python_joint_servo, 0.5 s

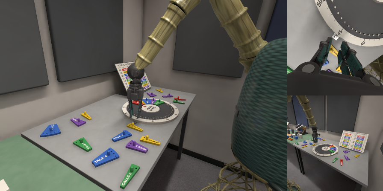R joints 144 -14 16 110 1 -32 94, 662 8 62, 0 -1 -100, -96 -29 1, 28. Torso joints 560. Camera 353 644 417, 36 -87 -33, -92 -40 5
arm.servo_j([2.512, -0.242, 0.287, 1.914, 0.014, -0.566, 1.633])
arm.gripper.move(0.028)
torso.move(0.560)

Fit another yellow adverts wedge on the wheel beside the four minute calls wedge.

arm.servo_j([2.490, -0.232, 0.310, 1.901, -0.011, -0.556, 1.655])
